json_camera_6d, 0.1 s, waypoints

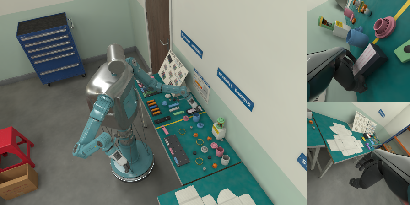R -177 383 1337, 8 70 71, 74 44 -51, 38, tips 15 20 125, 21 73 125, 4 73 125. L 379 61 2036, 39 49 78, -55 -56 62, 27, tips 14 -20 107, 16 -79 109, 6 -45 63. Base. Camera 1536, -7 -70 -71
{"right": {"position": [-0.177, 0.383, 1.337], "rotation": [0.672, -0.564, 0.479, 0.736, 0.440, -0.514], "gripper": 0.038, "thumb": [0.015, 0.020, 0.125], "index": [0.021, 0.073, 0.125], "middle": [0.004, 0.073, 0.125]}, "left": {"position": [0.379, 0.061, 2.036], "rotation": [-0.739, 0.672, -0.050, -0.550, -0.559, 0.620], "gripper": 0.027, "thumb": [0.014, -0.020, 0.107], "index": [0.016, -0.079, 0.109], "middle": [0.006, -0.045, 0.063]}, "base": [0.000, 0.000, 0.000]}

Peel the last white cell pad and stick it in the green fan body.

{"right": {"position": [-0.179, 0.383, 1.338], "rotation": [0.664, -0.567, 0.487, 0.744, 0.434, -0.508], "gripper": 0.038, "thumb": [0.015, 0.019, 0.125], "index": [0.021, 0.073, 0.125], "middle": [0.004, 0.074, 0.126]}, "left": {"position": [0.367, 0.060, 2.041], "rotation": [-0.682, 0.723, -0.109, -0.639, -0.516, 0.571], "gripper": 0.013, "thumb": [0.017, -0.027, 0.105], "index": [0.017, -0.066, 0.105], "middle": [0.006, -0.045, 0.063]}, "base": [0.000, 0.000, 0.000]}
